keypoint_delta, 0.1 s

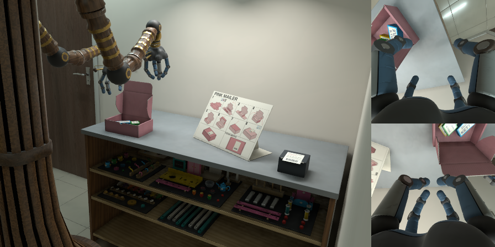R -152 285 1877, 6 95 29, -32 -26 91, 34, tips 0 -25 179, 27 0 179, 0 28 179, -26 0 179. L -444 418 2063, 13 99 -7, -97 15 21, 139, tips 0 80 179, 79 0 179, 0 -79 179, -79 0 179. Base. Camera 1447, 1 29 96, 100 -4 0

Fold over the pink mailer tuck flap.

R474502511500497507505501491t500505500i495500500m500495500r506500500 L505522503500503529503498474t500504500i505500500m500495500r495500500 B500500500
